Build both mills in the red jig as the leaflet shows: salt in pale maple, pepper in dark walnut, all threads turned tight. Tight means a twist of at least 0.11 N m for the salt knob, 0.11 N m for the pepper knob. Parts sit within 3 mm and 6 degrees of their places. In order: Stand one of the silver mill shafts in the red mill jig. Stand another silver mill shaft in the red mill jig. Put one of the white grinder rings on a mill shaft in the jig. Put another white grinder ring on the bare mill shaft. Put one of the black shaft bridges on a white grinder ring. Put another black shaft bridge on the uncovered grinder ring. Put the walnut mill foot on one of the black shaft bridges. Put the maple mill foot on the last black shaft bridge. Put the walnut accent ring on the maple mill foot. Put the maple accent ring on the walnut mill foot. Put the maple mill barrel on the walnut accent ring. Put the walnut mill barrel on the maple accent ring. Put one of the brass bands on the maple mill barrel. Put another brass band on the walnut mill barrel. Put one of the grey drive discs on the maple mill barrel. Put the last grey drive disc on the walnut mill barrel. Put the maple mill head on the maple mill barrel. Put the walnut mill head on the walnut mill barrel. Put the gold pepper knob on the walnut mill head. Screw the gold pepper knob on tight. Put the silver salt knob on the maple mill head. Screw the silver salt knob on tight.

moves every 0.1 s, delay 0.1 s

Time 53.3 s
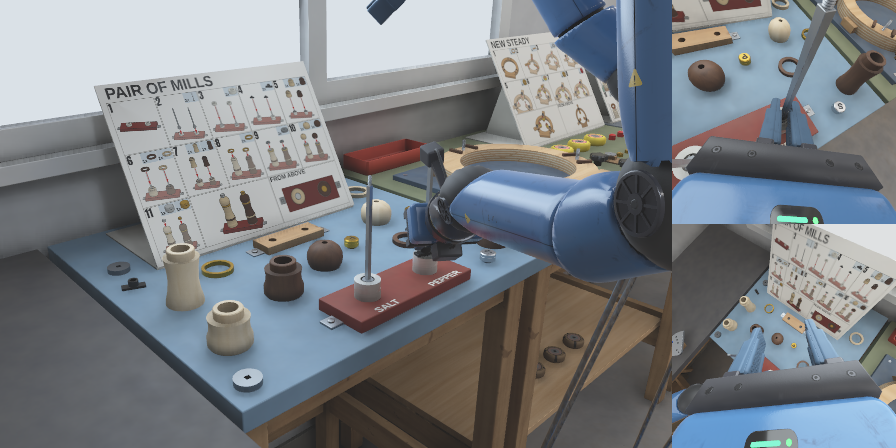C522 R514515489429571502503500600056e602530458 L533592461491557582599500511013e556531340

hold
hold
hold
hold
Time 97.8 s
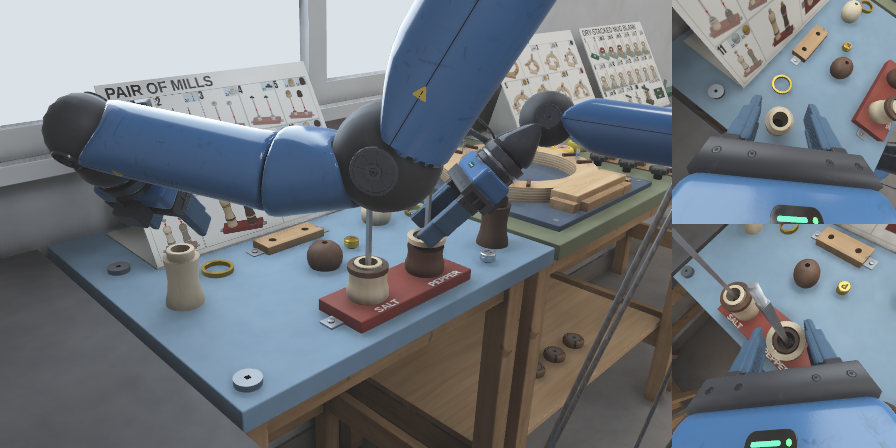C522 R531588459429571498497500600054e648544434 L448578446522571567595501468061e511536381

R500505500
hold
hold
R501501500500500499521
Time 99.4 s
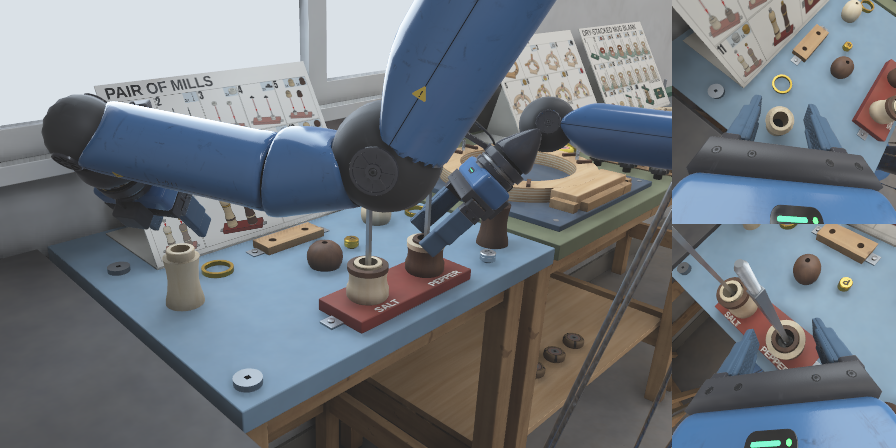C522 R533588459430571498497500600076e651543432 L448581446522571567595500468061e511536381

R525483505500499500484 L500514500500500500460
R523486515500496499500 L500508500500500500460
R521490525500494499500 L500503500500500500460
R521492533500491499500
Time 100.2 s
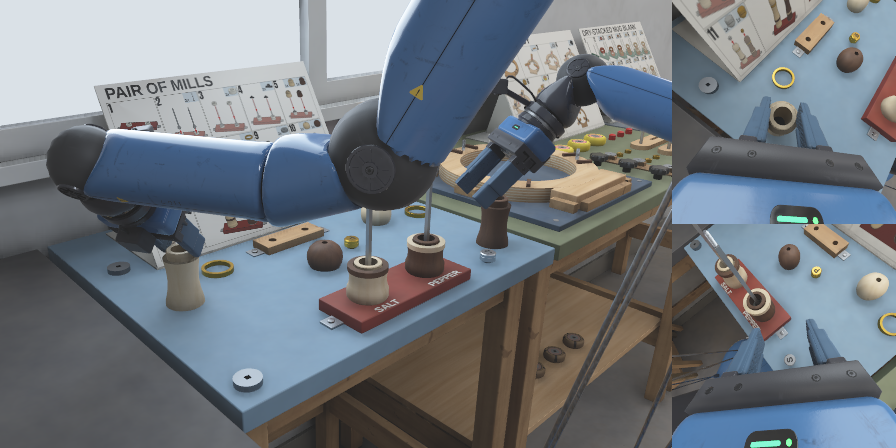C522 R555579479432572484478500597060e639544425 L448586446522570567595500468037e510536381

R523499533500490501500
R518500525500492501500
R513501517500494500500
R507501509
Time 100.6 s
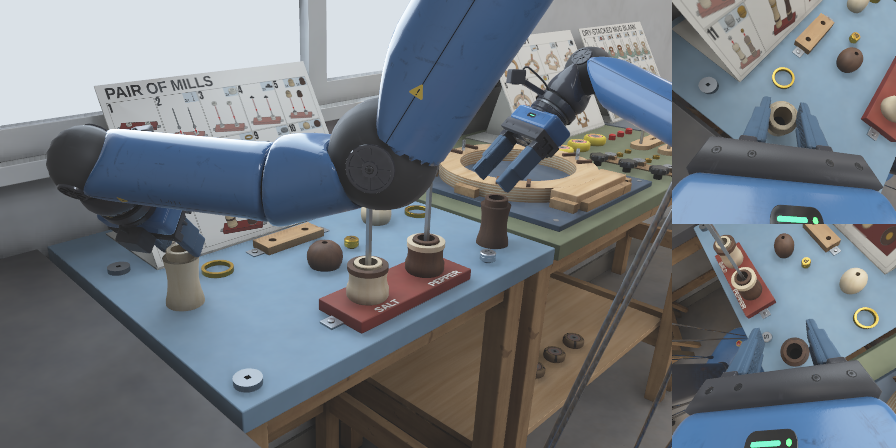C522 R564578492434570475464500593060e632546433 L448586446522571567595500468037e510536381

hold
hold
hold
L502496500
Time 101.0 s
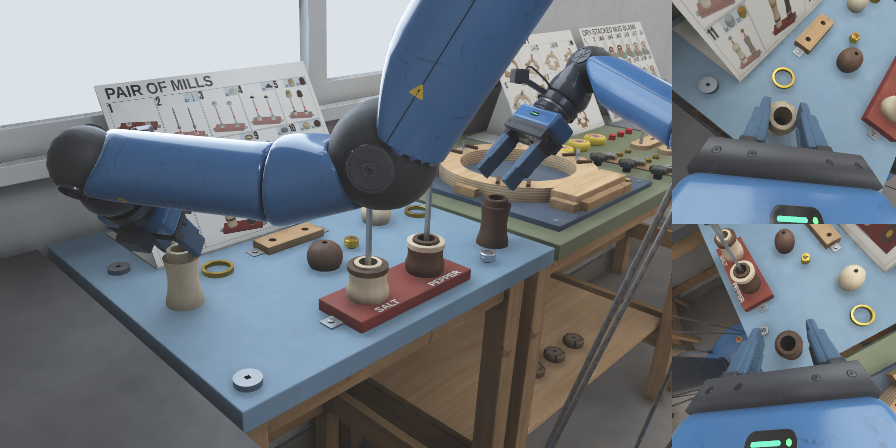C522 R565578493434571474463500593060e632546434 L448586446522570567595500468037e510536381

R500500501 L504492500
L508487500
L514484500
L520480500
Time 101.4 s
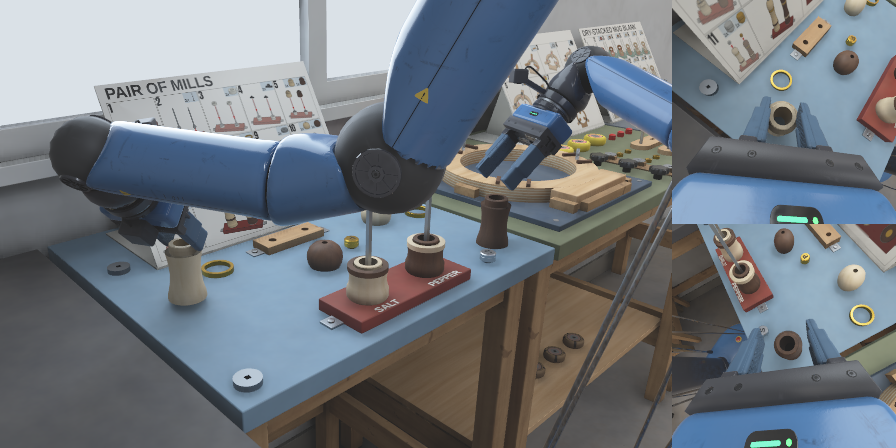C522 R565578493434571474463500593060e632546434 L451582446522571567595500468037e514538380

L525476500
L531473500
L535470500501500500500
L536467500
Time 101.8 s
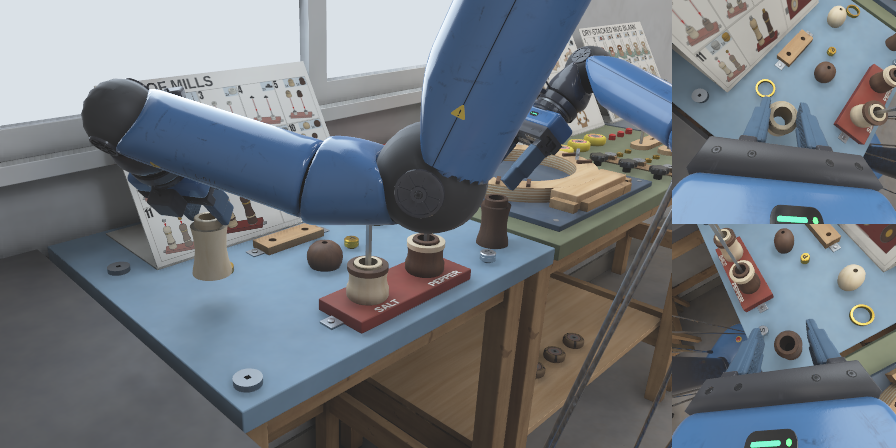C522 R565578493434571474463500593060e632546434 L462572446522571567595501469037e525542377

L536465499
L536465499500500499500
L536465500
L536465500501500499500
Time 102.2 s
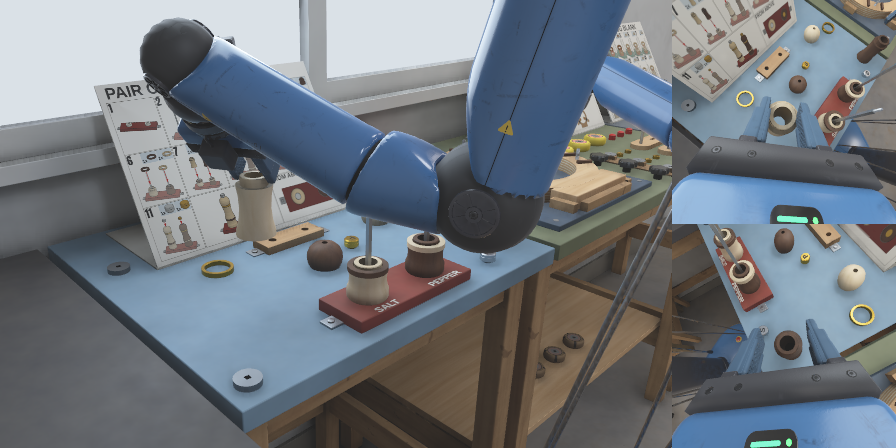C522 R565578493434571474463500593060e632546434 L478556445521571568595501469037e535544375

L537466499
L537468499502500499500
L537471499502499499500
L534477498
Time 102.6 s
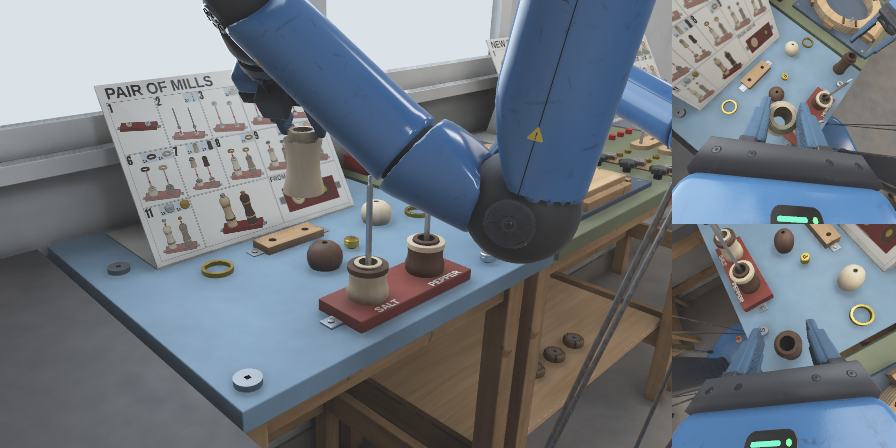C522 R565578493434571474463500593060e632546434 L495542445521569569595501470037e542546372

L531484497
L527492496499501499500
L522498495499502500500
L516501495499502500500
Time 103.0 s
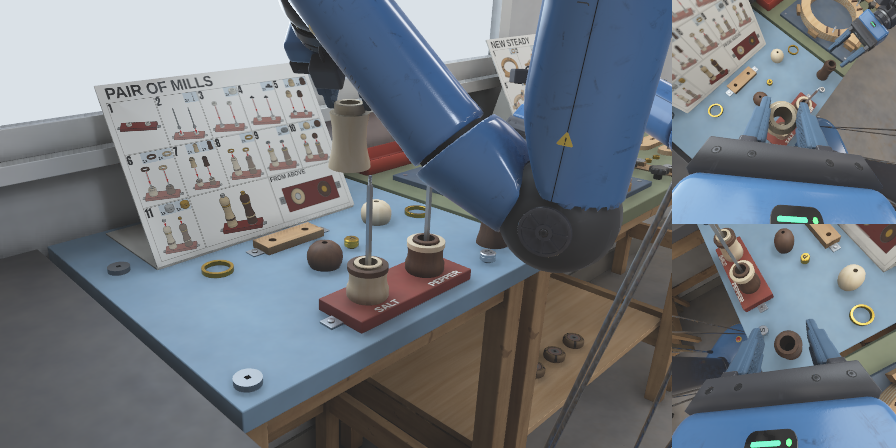C522 R565578493434571474463500593060e632546434 L508536443521570569595500470037e548546369

L511502496499501500500
L506502498499501500500
hold
L500500500
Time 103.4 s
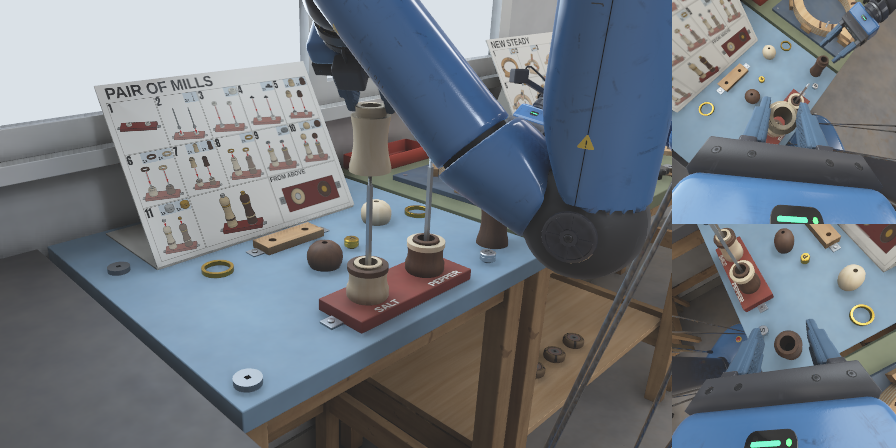C522 R565578493434571474463500593060e632546434 L512537441522571567595500468037e550546368

hold
L500501500
L500508500
L500518500
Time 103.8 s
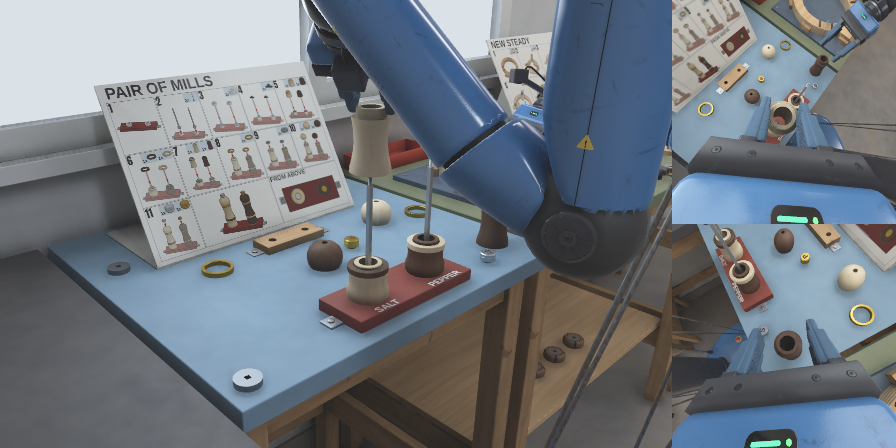C522 R565578493434571474463500593060e632546434 L512539442522571567595500468037e551546367

L500530499
L500538499
L500542500
L500541500
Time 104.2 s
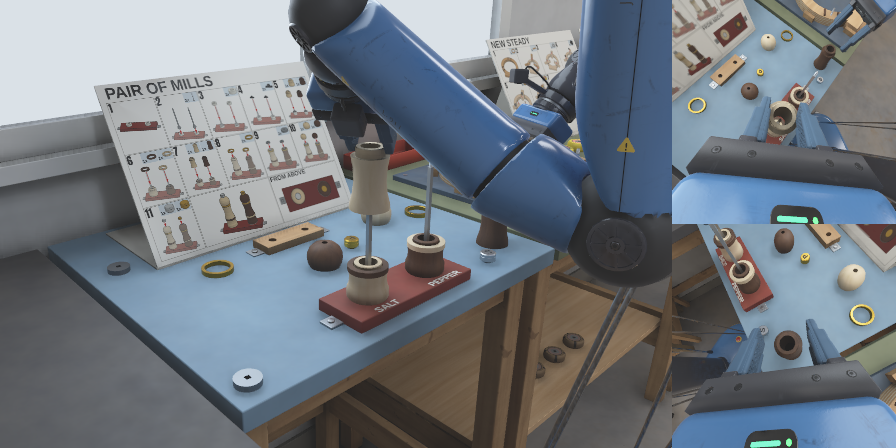C522 R565578493434571474463500593060e632546434 L512554442523570567595500468037e559545362

L500535499
L500526499
L500518500
L500513500
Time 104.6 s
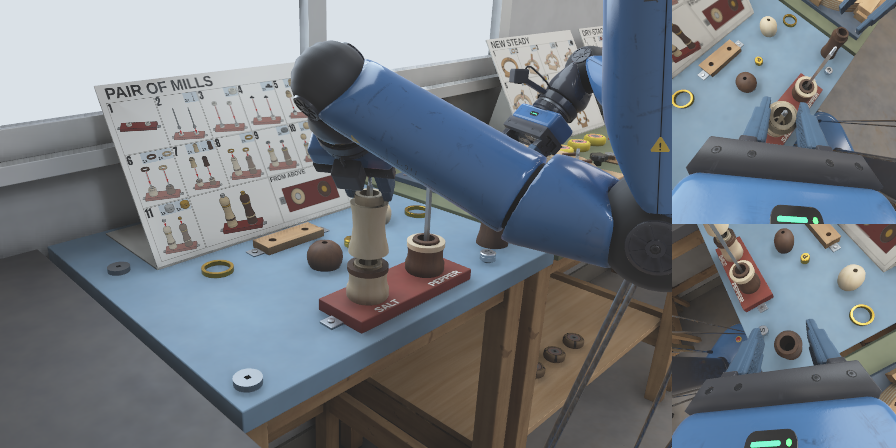C522 R565578493434571474463500593060e632546434 L512567442523570567595500468037e563544359

L500510500
L500507500
hold
L500501499
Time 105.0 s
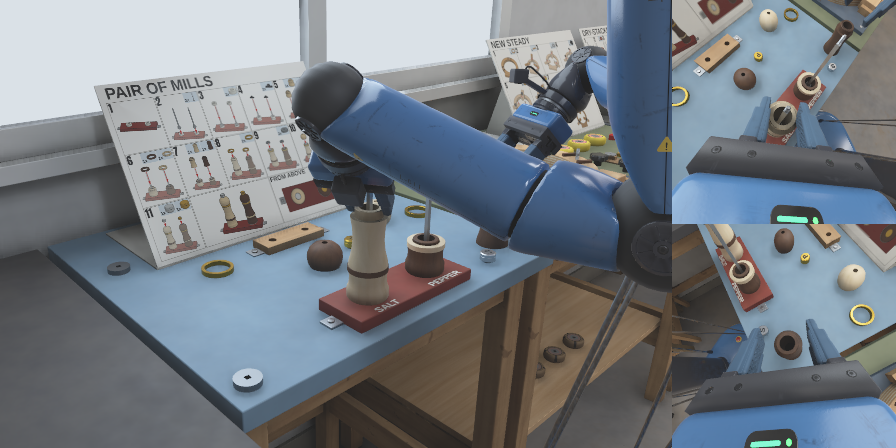C522 R565578493434571474463500593060e632546434 L512570442522570567595500468037e564544358

hold
L500501500
L500501500499500500520
hold
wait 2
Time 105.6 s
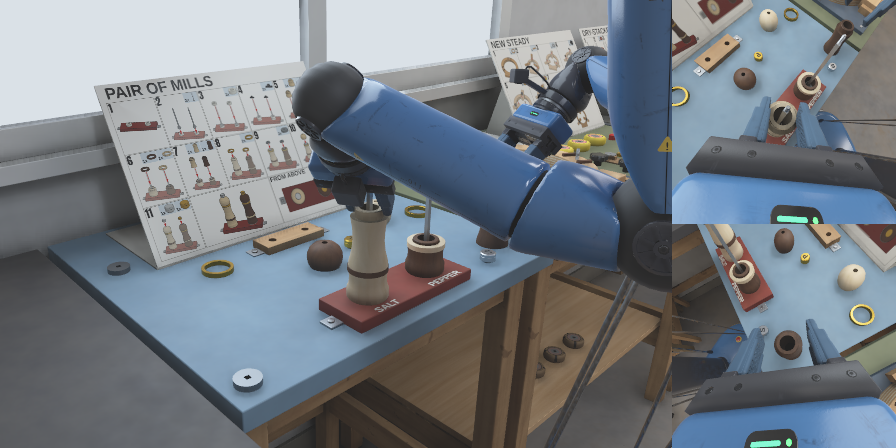C522 R565578493434571474463500593060e632546434 L512570442522571567595500468037e564544359

hold
hold
hold
hold
R500510500 L498494493
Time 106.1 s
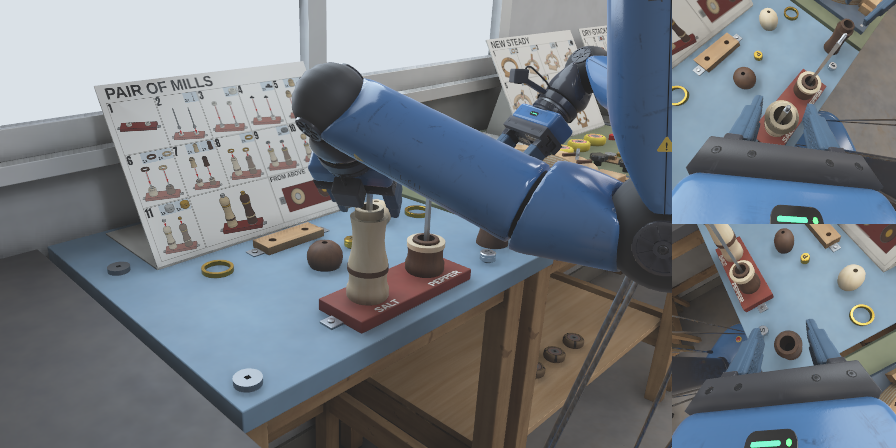C522 R565578493434571474463500593060e632546434 L512570441522571567595500468057e564544358

R500519500 L496489486
R500518499 L494486481
R500514500500500500460 L492486480500499500516
R500508500500500500460 L484491487500498500500
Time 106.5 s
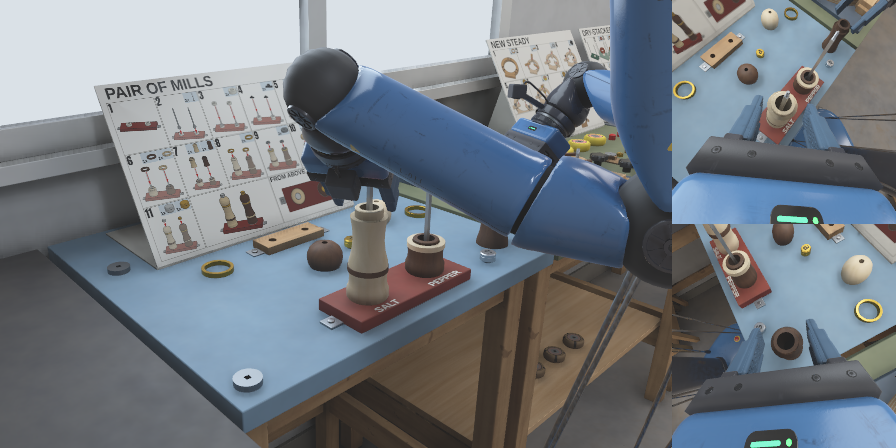C522 R565586493434571474463500593060e632546434 L509565434522571567595500469057e565544360

R500503500500500500460 L477498496500497500500
L470505505499495500500
R500500500500500500460 L465510511499493500500
R500500500500500500463 L461516518500492500500
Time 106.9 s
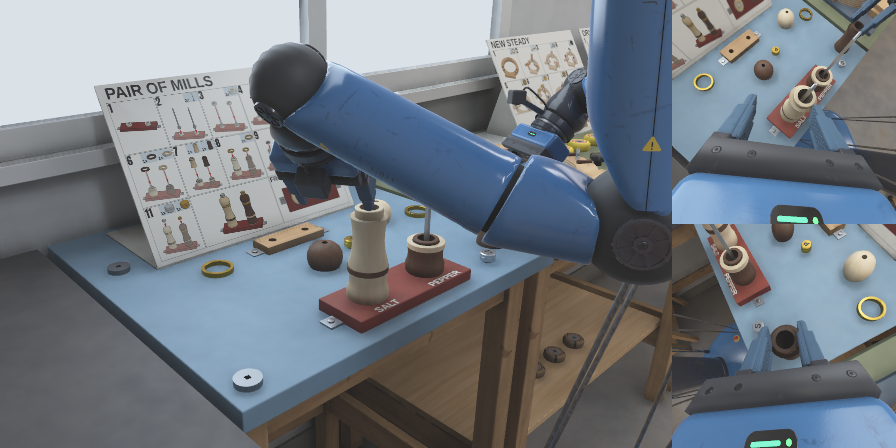C522 R565587493434571474463500593035e632546434 L496566435517571568597500476073e557545365

L460520523500490501500
L462523526500489501500
L465525529500489500500
L466526530500489500500
